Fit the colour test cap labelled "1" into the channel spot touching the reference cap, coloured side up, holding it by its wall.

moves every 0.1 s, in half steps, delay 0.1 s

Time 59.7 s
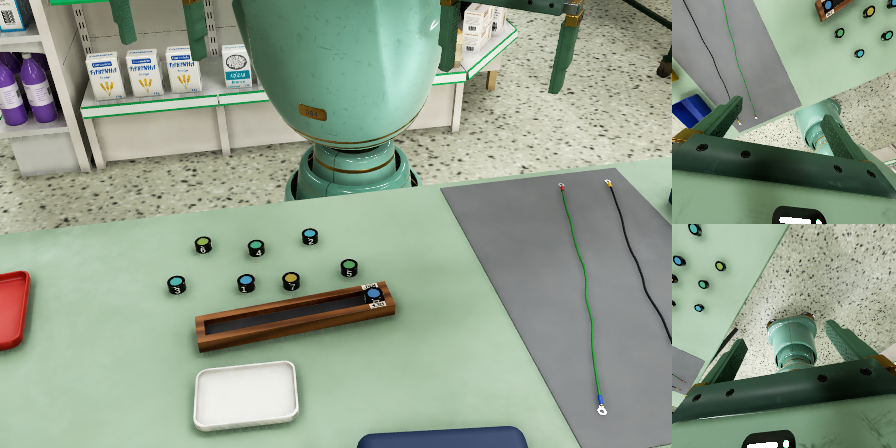C537 R442581452500600501413499549110e392533504 L544576414501600500413501549110e593512465

hold
R500504500 L500504500
R499518499e497510497 L499516499e490506502
R499534499e494522494 L499532499e486518503
R499548499501500499500e490534490 L499546499501500499500e487532502
R500554497e487542487 L499554499e493538499
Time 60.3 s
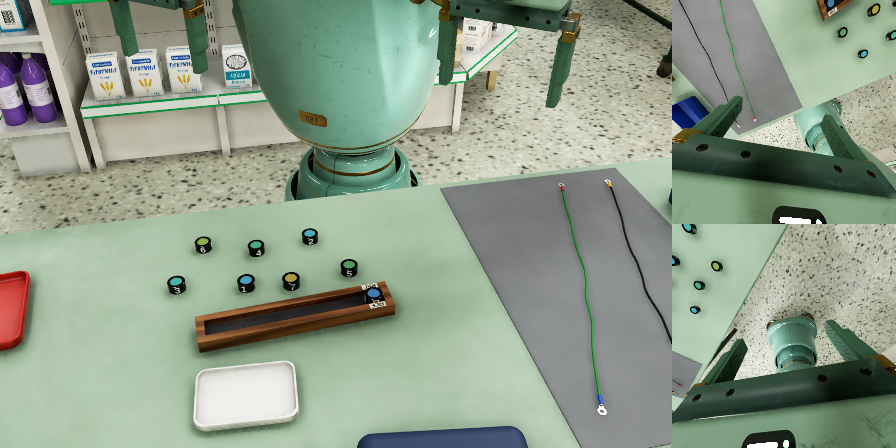C537 R442588452500600501413500549110e391537502 L543582413501600501413500550110e591516465

R500548500e487542487 L500550500e493538499
R500544503e489540489 L500544500e494538500
R500540503e490538487 L501540501e496538501
R500538500e490538487 L501538501e496538504
R501538501e490540487 L501538501e496538504
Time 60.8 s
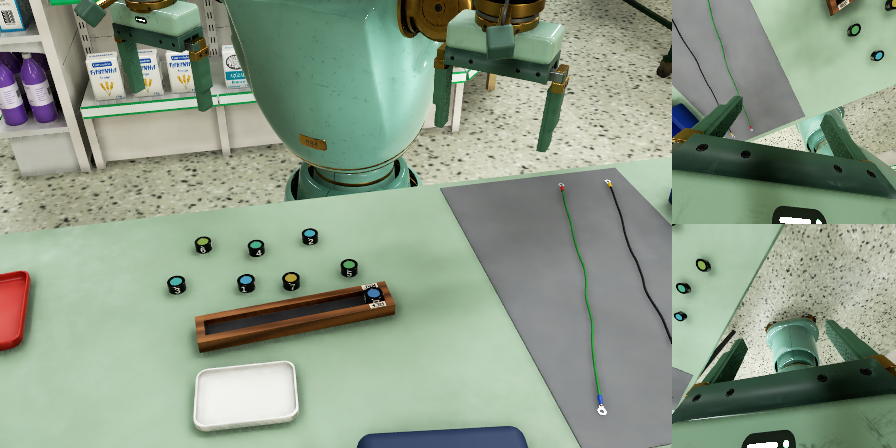C537 R441600451500600501413500550110e388548499 L543595413501600501413500550110e590526465

R501538501e489540486 L501538501e494538506
R501540504e489540486 L501540501e494538506
R501534504e490536487 L501536504e493536510
R501524504e493530490 L501524504e492534517
R501508504499500501500 L503508506499500501500e493518516
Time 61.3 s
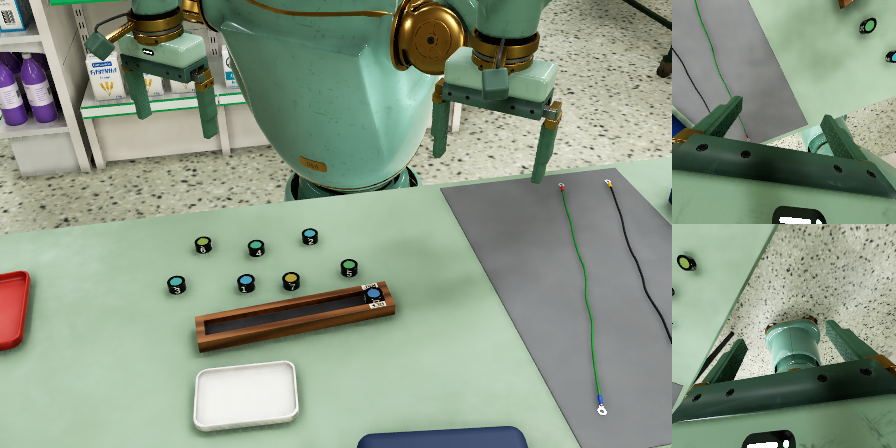C537 R442610452500600501413500550110e385558496 L544604413501600501413500550110e588536468

Le497504509
hold
hold
L499502499
L497500500500500500460
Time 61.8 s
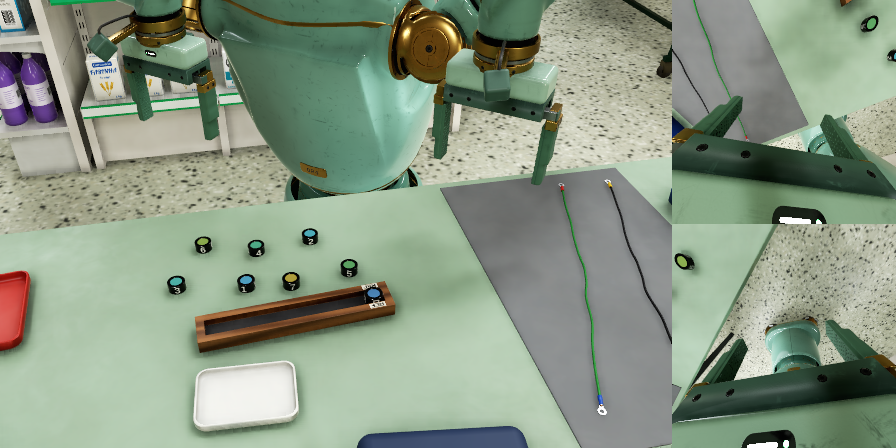C537 R442610452500600501413499549110e385558496 L544604413500600500413500550110e588536469

R501498501 L483500497500506500460e501508479
L463504489500516500460e502516455
L440510481501522499468e495522431
L425510477500522500500e482524415
L409512473500524500500e468524407
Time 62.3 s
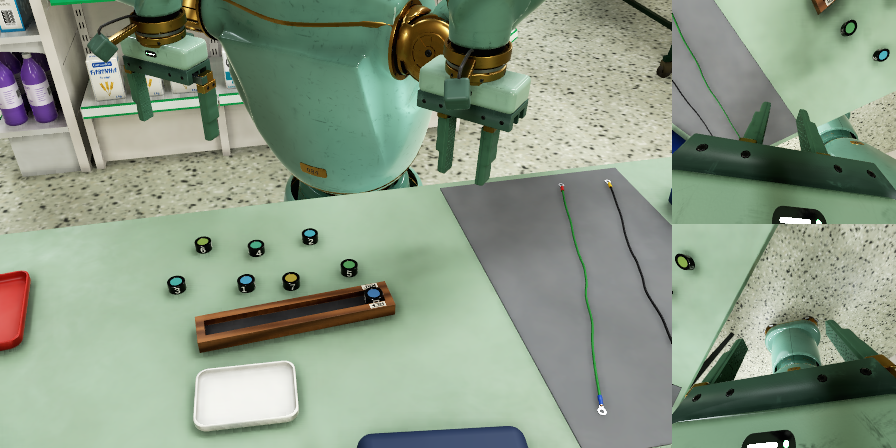C537 R442610452500600501413499550110e385558496 L532606410501600500421501561038e586540456

L399512472499526501500e449518409
L395514470500526503500e437520410
L394512469500526503500e431522416
L394514469500528503500e427530417
L392516470500528503500e423538422
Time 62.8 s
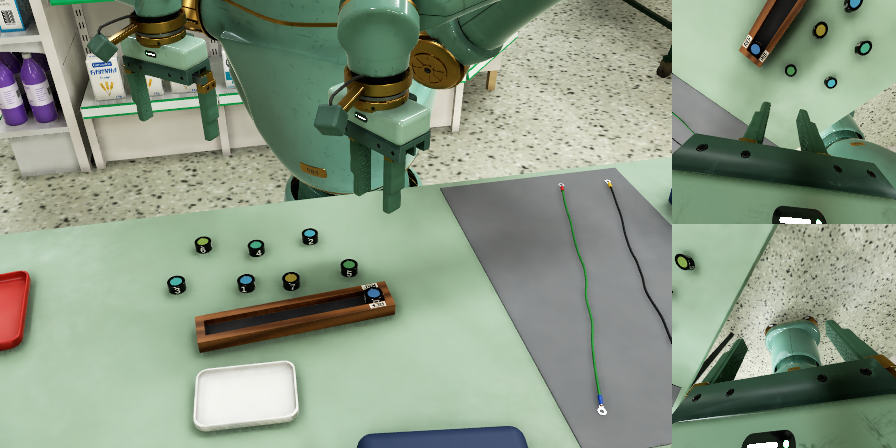C537 R442609452500600501413499549110e385558496 L503609401502600500439501579038e568545433

L392518470500528503500e419544429
L395518470500528503500e414548436
L403520473500526503500e422552446
L413522477499526504500e426550456
L432524481499526504500e442548465
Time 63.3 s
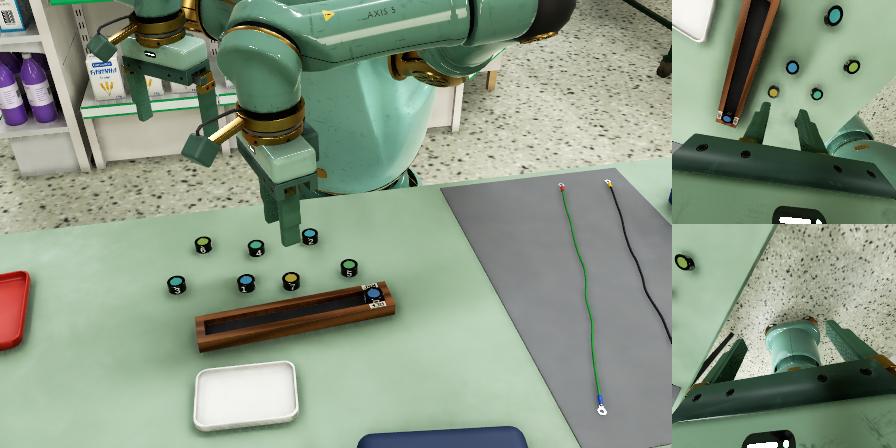C537 R442609452500600501413499549110e385558496 L480613394501600501458500591038e546557417

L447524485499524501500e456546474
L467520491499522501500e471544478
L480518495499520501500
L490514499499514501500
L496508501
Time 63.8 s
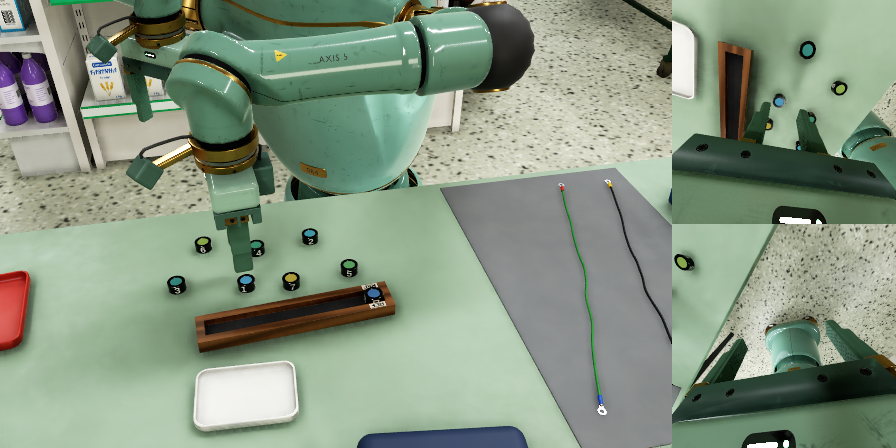C537 R442610452500600501413499549110e385558496 L471619391501600500475500597038e539566413

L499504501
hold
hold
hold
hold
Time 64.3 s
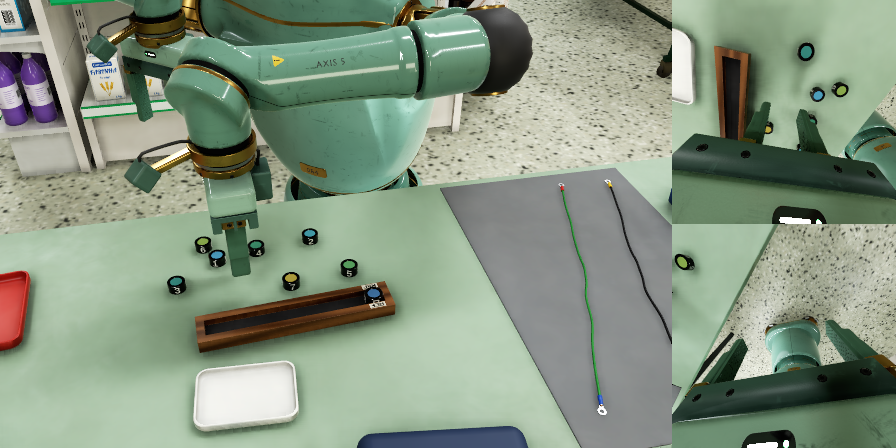C537 R442610452500600501413499549110e385558496 L471619391501600500475500597038e539567413

hold
hold
L501498501
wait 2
L496498510500512500500
L490498516500524500500
L490498513500520500500
hold
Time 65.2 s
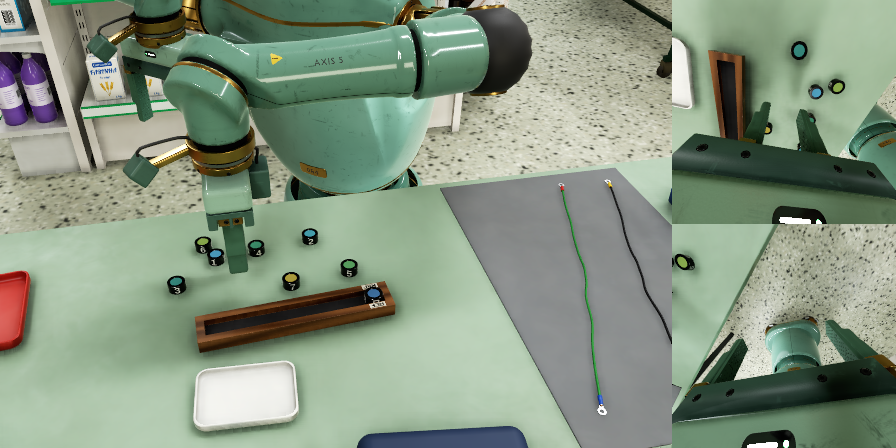C537 R442610452500600501413499549110e385558496 L470619393501600500486500599038e538567413

L501500501
hold
L501498501
R501504501 Le503508497
R500514500 L501496501
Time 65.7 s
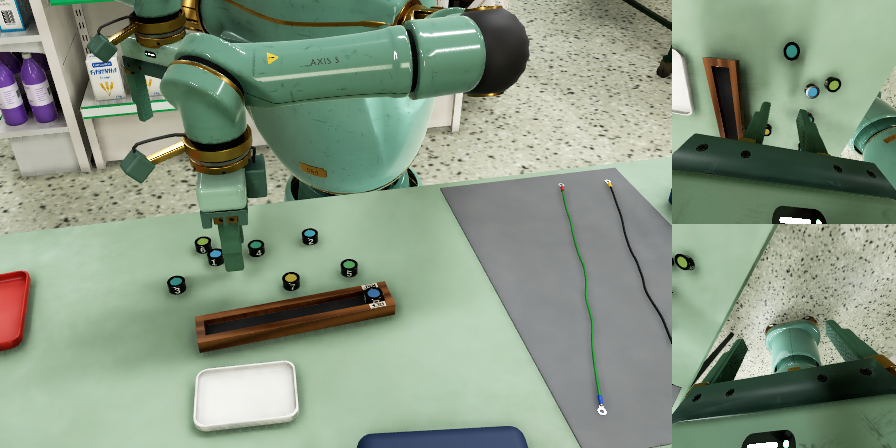C537 R442610452500600501413499549110e385558496 L470619393501600500487500599038e538567412

R499522499501500499500e494522492 Le501512496
R500526500e493528490 L499494501e501512496
R501534501e490536487 Le501516493
R500536500e491536486 L500496500e503516494
R500536503e490538485 Le501516496
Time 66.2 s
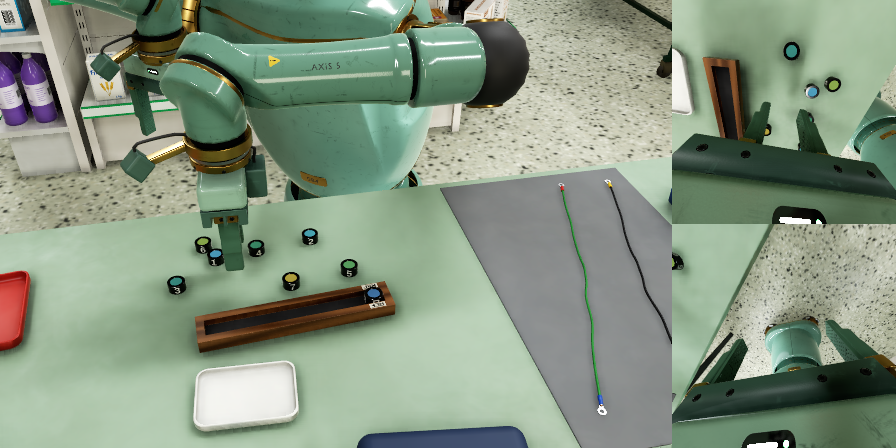C537 R442618452500600501413500549110e383566493 L470619393500600500487500599038e538571411

R500536503e490542485 Le500518494
R500536500e490540485 L500500500e500518494
R501530501e491534486 L500500500e499516496
R501522504e494526489 Le497512497
R501518504e496522490 L501502501e499514496
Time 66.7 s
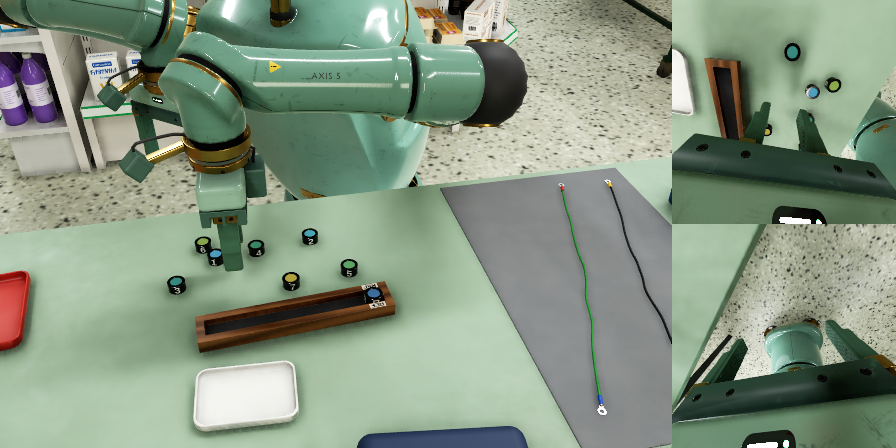C537 R442627452500600501413500549110e380576489 L470619393500600500487501599038e538575410

R501510501
R503502503499500501500
hold
hold
hold
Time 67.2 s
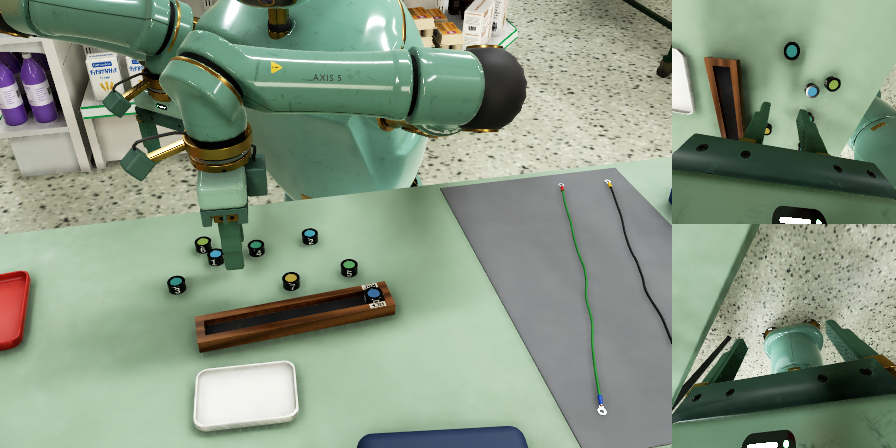C537 R442628452500600501413499550110e380577489 L470619393501600500487500599038e538576409

hold
L487498516500516500500
L476500530501530501500e480520489
L482500524500524500500e484524487
L494500509e491516492
